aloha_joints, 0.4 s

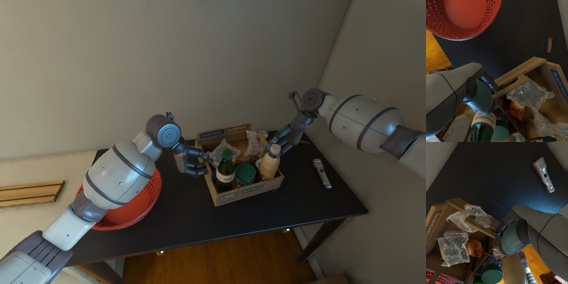R joints 83 36 -79 68 101 -83 92, 759 -140 966, -40 79 -47, 20 -43 -88, 4, tips 21 51 151, 29 75 154, 6 77 154. L joints 38 33 -28 113 55 -93 158, 644 102 967, 39 -79 -48, 21 -42 88, 6, tips 21 -51 151, 29 -76 154, 6 -78 154. Torso joints 546. Base. Head 8 42. Camera 144 11 1532, 74 10 -67, 14 -99 0
[0.661, 0.574, -0.482, 1.972, 0.963, -1.632, 2.764, 0.05, 0.021, -0.051, 0.151, 0.029, -0.076, 0.154, 0.006, -0.078, 0.154, 1.442, 0.635, -1.372, 1.183, 1.758, -1.457, 1.597, 0.04, 0.021, 0.051, 0.151, 0.029, 0.075, 0.154, 0.006, 0.077, 0.154, 0.546, 0.000, 0.000, 0.000, 0.140, 0.732]

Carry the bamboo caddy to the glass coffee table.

[0.618, 0.662, -0.405, 2.073, 1.079, -1.674, 2.725, 0.00, 0.026, -0.077, 0.139, 0.029, -0.056, 0.146, 0.006, -0.063, 0.148, 1.424, 0.748, -1.346, 1.452, 1.756, -1.421, 1.827, 0.00, 0.025, 0.078, 0.139, 0.029, 0.054, 0.146, 0.006, 0.064, 0.149, 0.548, 0.000, 0.000, 0.000, 0.140, 0.732]
